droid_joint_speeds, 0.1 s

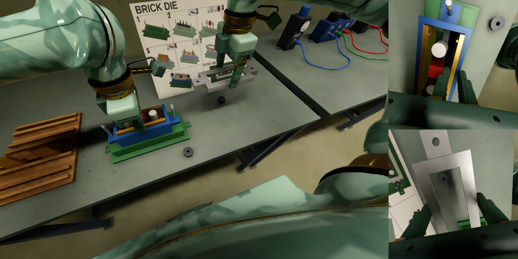R joints 124 52 -98 110 -113 114 -70, 481 -241 146, 0 0 -100, -100 0 0, 80. L joints 109 22 -85 114 137 -116 42, 414 42 109, 0 0 -100, -100 -1 0, 18. Torso joints 229. Base. Camera 180 -24 398, 50 -18 -85, -35 -94 0

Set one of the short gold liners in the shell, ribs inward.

[0.00, -0.01, 0.00, 0.00, 0.00, 0.00, 0.01, 0.36, 0.26, 0.12, 0.05, -0.01, 0.32, -0.07, -0.05, 0.79, 0.000, 0.000, 0.000, 0.00]
